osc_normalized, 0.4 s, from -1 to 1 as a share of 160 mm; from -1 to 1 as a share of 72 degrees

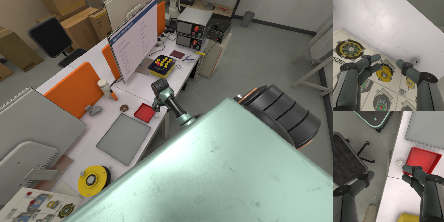R 440 -254 198, 0 0 -100, 75 66 0, 58, tips 0 -38 145, 12 37 146, -12 37 147. L 227 560 104, 2 -2 -100, -83 56 -3, 32, tips 0 25 146, 12 -24 147, -12 -24 147. Base. Camera 105 -38 887, 39 -30 -87, -60 -80 0

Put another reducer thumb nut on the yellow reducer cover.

[0.000, 0.000, 0.000, 0.000, 0.000, 0.000, 0.07, 0.000, 0.000, 0.000, 0.000, 0.000, 0.000, 0.000, 0.000, 0.000, -0.299, 0.389, -0.126, 0.006, 0.000, 0.477, 0.50, 0.000, 0.000, 0.000, 0.000, 0.000, 0.000, 0.000, 0.000, 0.000, 0.000, 0.000, 0.000]
